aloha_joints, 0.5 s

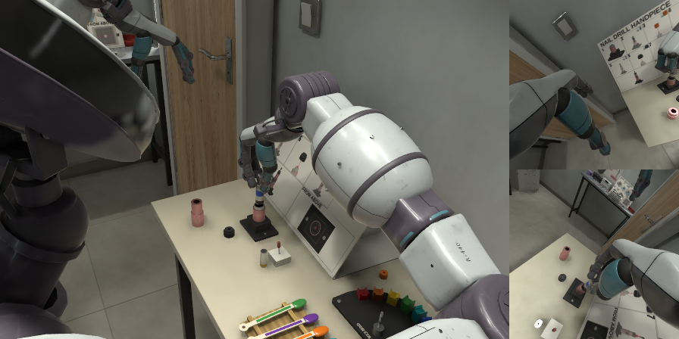R joints 115 8 -70 99 82 -73 -3, 608 280 130, 2 -1 -100, 0 100 -1, 8, tips 22 43 153, 34 71 154, 9 72 155. L joints 34 73 47 117 82 -102 15, 525 578 278, 0 0 -100, -100 0 0, 119, tips 21 13 152, 30 -130 154, 6 -130 154. Torso joints 280. Camera 155 -376 628, 48 72 -51, 84 -55 1
[0.589, 1.281, 0.826, 2.048, 1.423, -1.775, 0.262, 1.00, 0.021, 0.013, 0.152, 0.030, -0.130, 0.154, 0.006, -0.130, 0.154, 2.011, 0.146, -1.218, 1.730, 1.440, -1.281, -0.047, 0.07, 0.022, 0.043, 0.153, 0.034, 0.071, 0.154, 0.009, 0.072, 0.155, 0.280]

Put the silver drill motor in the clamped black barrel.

[0.589, 1.281, 0.826, 2.047, 1.423, -1.775, 0.261, 1.00, 0.021, 0.013, 0.152, 0.030, -0.130, 0.154, 0.006, -0.130, 0.154, 1.993, 0.148, -1.235, 1.739, 1.406, -1.265, -0.050, 0.00, 0.021, 0.051, 0.151, 0.033, 0.069, 0.153, 0.009, 0.067, 0.153, 0.280]
